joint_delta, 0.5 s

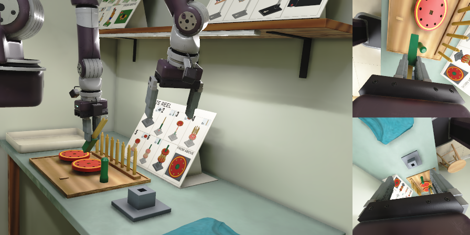R joints 29 10 43 94 29 43 -127, 389 -286 1103, 8 33 -94, -97 25 1, 94. L joints -19 32 39 104 -73 4 5, 368 99 958, 8 4 -100, 99 6 9, 21. Torso joints 872. Base. Camera -96 -923 1225, 61 77 -17, 79 -61 7

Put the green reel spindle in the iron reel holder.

R501500501500501499498500 L484632278562448283577479 B500500500
